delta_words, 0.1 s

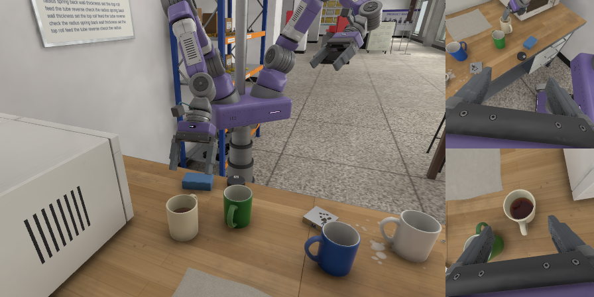R -87 360 615, -14 82 -55, -94 7 34, 94. L 335 138 905, -69 63 -36, -40 8 91, 94. Camera 522, 0 44 90, 100 0 0

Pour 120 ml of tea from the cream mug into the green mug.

R right 8 down 30 away 10 tipaway 4 cw 2 tipleft 1 L right 0
